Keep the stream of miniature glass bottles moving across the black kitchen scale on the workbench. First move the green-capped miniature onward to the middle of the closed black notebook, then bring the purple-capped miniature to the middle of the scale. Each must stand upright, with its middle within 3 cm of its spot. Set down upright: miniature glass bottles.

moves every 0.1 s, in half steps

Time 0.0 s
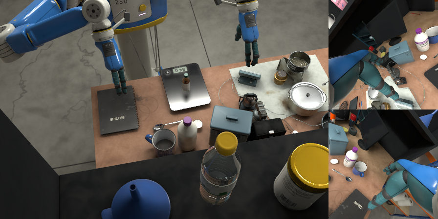C557 R453714417500600500526500403096t515488623i521606624m504606625e367690437 L557718445500600500475500597096t515512623i521394624m504394625e585717528

R497498501 L497496501
B500504497
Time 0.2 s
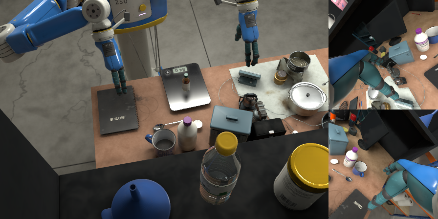C557 R453714417500600500526500403096t515488623i521606624m504606625e367690437 L557718445500600500475500597096t515512623i521394624m504394625e585717528

B499513489
B498526478
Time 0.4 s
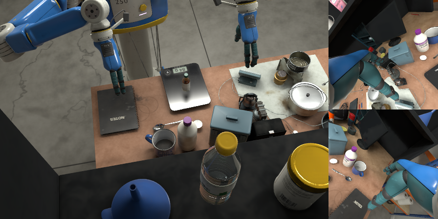C557 R452714418500600500524500403096t515488623i521606624m504606625e367690438 L556717444500600500476500597096t515512623i521394624m504394625e587717526

B498538467
B498549458
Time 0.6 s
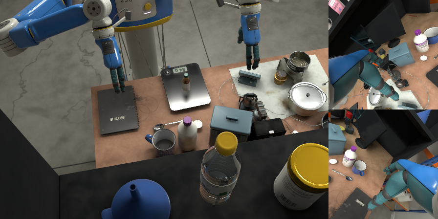C557 R453714421501600500518500402096t515488623i521606624m504606625e370690444 L559717440501600500482500598096t515512623i521394624m504394625e593717523

L517504507 B497557450
B497562446
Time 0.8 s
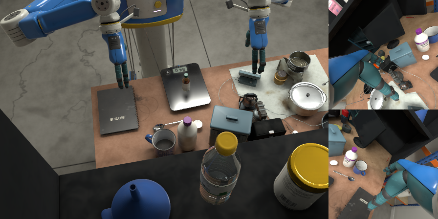C557 R458714425500600500510500401096t515488623i521606624m504606625e375690454 L565718436500600500490500599096t515512623i521394624m504394625e603718516

B498564445
R497498501 B498564444
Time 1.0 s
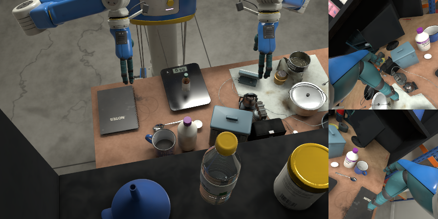C557 R462714429500600500502500400096t515488623i521606624m504606625e381690464 L569718432500600500498500600096t515512623i521394624m504394625e613718507

B498560446
B498553453
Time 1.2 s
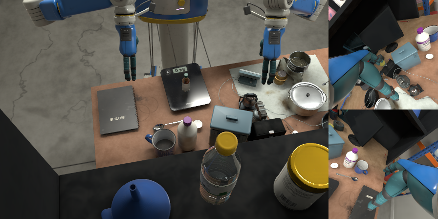C557 R464714431500600500496500400096t515488623i521606624m504606625e386690475 L571718427500600500504500600096t515512623i521394624m504394625e622717497

B497545461
B497535470
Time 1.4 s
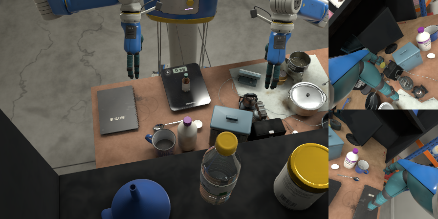C557 R468714434499600500489500401096t515488623i521606624m504606625e392690482 L575718422500600500511500599096t515512623i521394624m504394625e628717490

B499522480
B500509491
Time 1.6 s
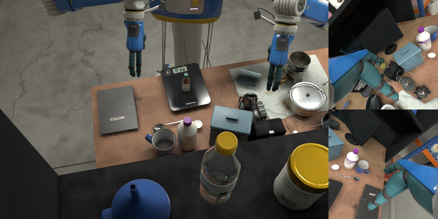C557 R469714435499600500486500401096t515488623i521606624m504606625e394691486 L576718420499600500514500599096t515512623i521394624m504394625e631717486

hold
hold
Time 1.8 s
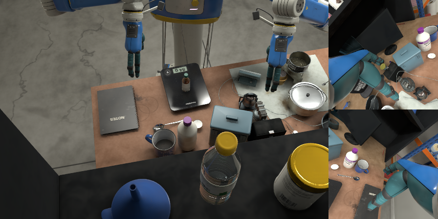C557 R468714435500600500486500401096t515488623i521606624m504606625e394691487 L574718420500600500514500599096t515512623i521394624m504394625e631717485

hold
hold
